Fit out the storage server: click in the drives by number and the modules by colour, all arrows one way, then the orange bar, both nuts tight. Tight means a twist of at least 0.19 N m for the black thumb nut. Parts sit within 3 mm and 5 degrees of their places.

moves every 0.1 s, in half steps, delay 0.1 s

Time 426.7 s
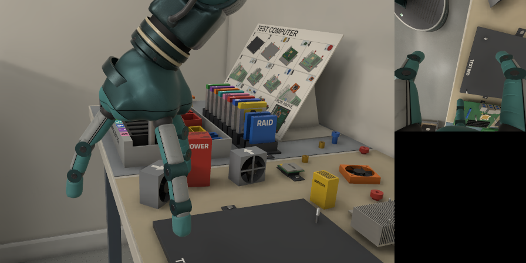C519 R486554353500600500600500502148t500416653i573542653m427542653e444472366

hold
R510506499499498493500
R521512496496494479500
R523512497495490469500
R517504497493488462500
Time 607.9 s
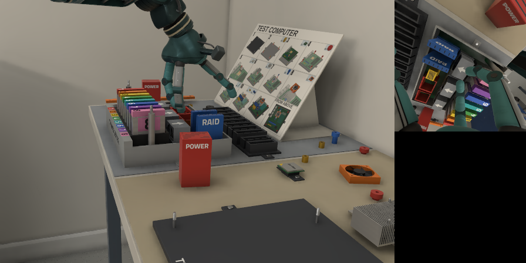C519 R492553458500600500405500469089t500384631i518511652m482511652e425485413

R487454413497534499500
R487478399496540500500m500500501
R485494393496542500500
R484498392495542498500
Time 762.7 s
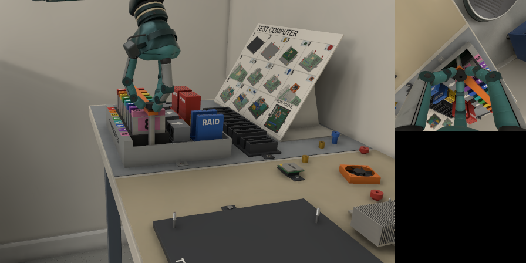C519 R477550442495600507438491578022t500482653i517510653m482510653e414488416

R500500502500610500500t500530480i464479469m537479469
R500498502500614500500i464479469m537478468
R502498502500614500500t500529480i464479468m539478466
R502498502502614500500t500530479i463479466m540477464
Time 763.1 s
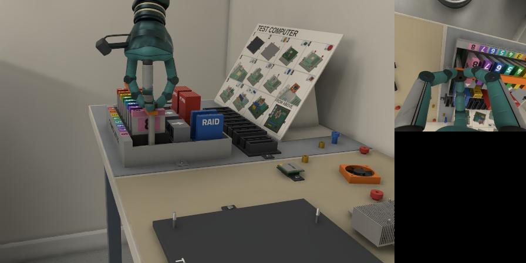C519 R476551442501600509508491599017t500485651i514508651m484510651e422479420

R502498502502614500500i462478465m540477463
R504496502502614502500t500531478i462478464m541476462
R504496500502614502500m541476461
R504496500502614500500i461478463
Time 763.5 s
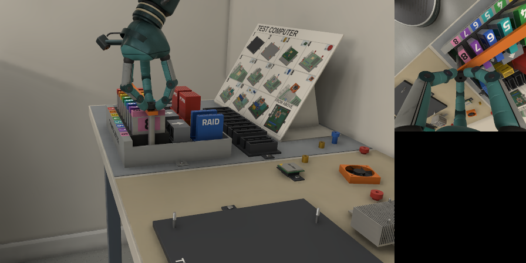C519 R476551443508600505580491559017t500485650i514508651m483510651e431470421

R504496500500614500500
R504496498502614500500
R504498498502614498500
R504496498502612498500
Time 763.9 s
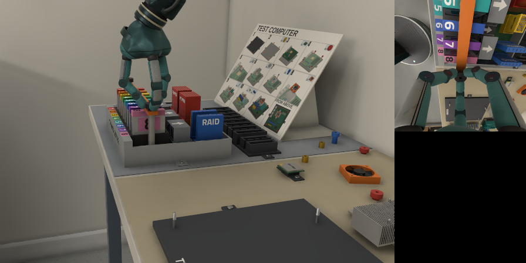C519 R476551443508600497598491480017t500485650i514508651m484509651e431474415

R502496496502598498500
R502496496502582500500
R500496496502574500500
R500496496500572498500i461478463m542476460
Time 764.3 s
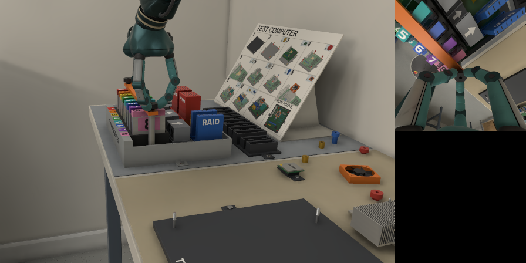C519 R477551444504600492560491420017t500485650i514508651m483510651e424483409

R500496496500572498500
R500496496500568498500
R498496496502544498500i460479463
R498496498502518498500i460479463
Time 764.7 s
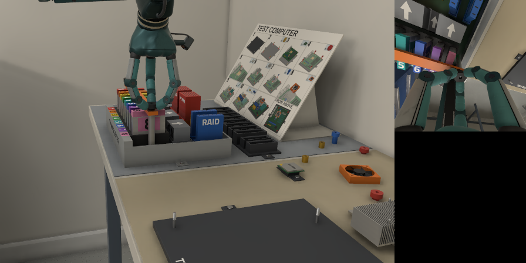C519 R477551443500600491514491401017t500485650i514508651m483510651e418488407

Ri460479463
Rt500533477i460479463
Rt500526484i467483475m534480473
Rt500510495i487493493m513492493
Rt500499500i500500501m499500500
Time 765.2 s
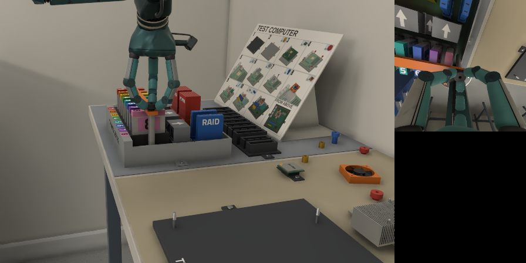C519 R477551443500600491508491401018t500484651i515508651m484509651e417489406

Ri501500500m499501500
Rt500499500i501500500m498501500
Ri501500499m498501500
Rt500496500i503502499m496502500
